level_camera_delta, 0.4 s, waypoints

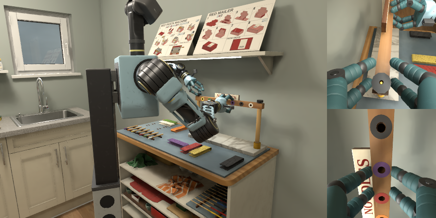R 374 221 1237, 70 -1 71, 1 100 1, 21, tips 19 -18 131, 19 19 131, -19 19 131, -19 -18 130. L 234 178 1419, 56 65 -51, -67 0 -74, 19, tips 19 20 130, 19 -16 129, -19 -21 130, -19 21 131. Base. Camera 1368, 0 20 98, 100 2 0

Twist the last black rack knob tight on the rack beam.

R499504500499500500485t500532483i501455468m501456470r501546462 L503501505501416501524t500510501i500486502m500491501r500508500 B500500500
